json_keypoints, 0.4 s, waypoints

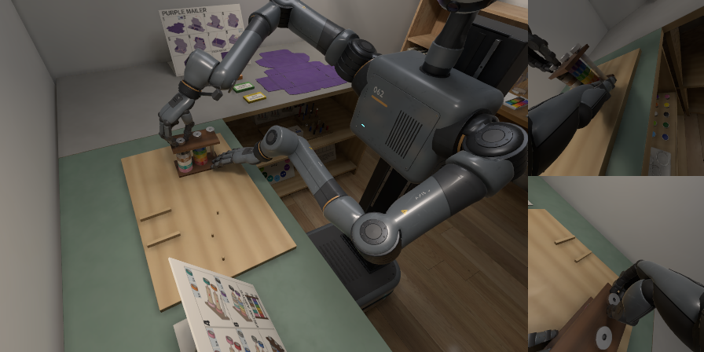R 621 -301 141, -1 0 -100, 99 16 -1, 17, tips 16 29 123, 25 64 124, 6 61 123, -14 42 57. L 447 -220 5, 4 -5 -100, -69 72 -6, 28, tips 58 -103 74, 33 -143 96, 6 -153 101, -22 -144 97. Base. Camera 707 388 660, -34 -62 -71, -90 44 5
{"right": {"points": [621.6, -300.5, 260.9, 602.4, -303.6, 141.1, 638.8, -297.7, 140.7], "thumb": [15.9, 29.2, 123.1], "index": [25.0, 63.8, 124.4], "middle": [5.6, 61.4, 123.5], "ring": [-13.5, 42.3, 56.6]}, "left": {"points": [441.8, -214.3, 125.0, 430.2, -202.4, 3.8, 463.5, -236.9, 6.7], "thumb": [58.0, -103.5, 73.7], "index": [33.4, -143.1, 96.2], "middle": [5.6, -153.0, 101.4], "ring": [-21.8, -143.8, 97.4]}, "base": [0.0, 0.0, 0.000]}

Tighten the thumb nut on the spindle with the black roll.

{"right": {"points": [623.7, -301.2, 259.6, 613.9, -295.0, 139.6, 632.2, -307.2, 139.5], "thumb": [18.6, 40.4, 120.1], "index": [24.1, 57.0, 122.9], "middle": [5.6, 58.5, 122.3], "ring": [-13.3, 41.5, 57.0]}, "left": {"points": [446.6, -216.2, 114.2, 434.4, -204.6, -5.7, 457.4, -228.3, -5.8], "thumb": [58.6, -103.1, 73.9], "index": [33.2, -143.7, 95.7], "middle": [3.6, -134.0, 118.3], "ring": [-22.0, -143.6, 97.4]}}
